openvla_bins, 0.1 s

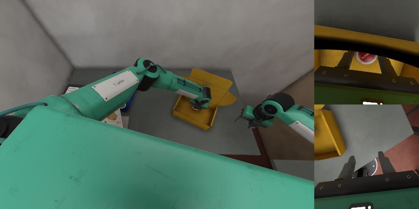R 442 100 653, 0 48 88, 87 43 -24, 55. L 271 14 888, 9 33 94, 88 41 -23, 58. Base. Camera 817, 0 -49 -87

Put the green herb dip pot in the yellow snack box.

128 128 128 128 128 128 128 127 123 112 128 128 128 135 128 128 128
